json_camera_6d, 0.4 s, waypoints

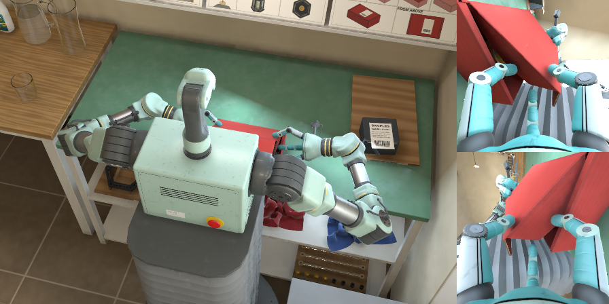R 165 -17 1829, -93 -2 37, 16 88 44, 68, tips 0 -42 147, 36 21 147, -37 21 147. L -47 -65 1868, 92 38 -2, 32 -79 -52, 57, tips 0 37 147, 33 -19 146, -30 -18 146. Base. Camera 1553, -1 -62 -79
{"right": {"position": [0.165, -0.017, 1.829], "rotation": [0.329, -0.471, 0.818, 0.160, 0.882, 0.444], "gripper": 0.068, "thumb": [0.000, -0.042, 0.147], "index": [0.036, 0.021, 0.147], "middle": [-0.037, 0.021, 0.147]}, "left": {"position": [-0.047, -0.065, 1.868], "rotation": [0.219, -0.474, 0.853, 0.315, -0.793, -0.522], "gripper": 0.057, "thumb": [0.000, 0.037, 0.147], "index": [0.033, -0.019, 0.146], "middle": [-0.030, -0.018, 0.146]}, "base": [0.000, 0.000, 0.000]}

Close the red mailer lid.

{"right": {"position": [0.174, -0.025, 1.815], "rotation": [0.425, -0.407, 0.808, 0.459, 0.867, 0.195], "gripper": 0.066, "thumb": [0.000, -0.041, 0.146], "index": [0.036, 0.021, 0.147], "middle": [-0.037, 0.022, 0.147]}, "left": {"position": [-0.062, -0.072, 1.854], "rotation": [0.052, -0.459, 0.887, 0.638, -0.668, -0.383], "gripper": 0.055, "thumb": [0.000, 0.034, 0.146], "index": [0.033, -0.019, 0.146], "middle": [-0.030, -0.018, 0.146]}, "base": [0.000, 0.000, 0.000]}
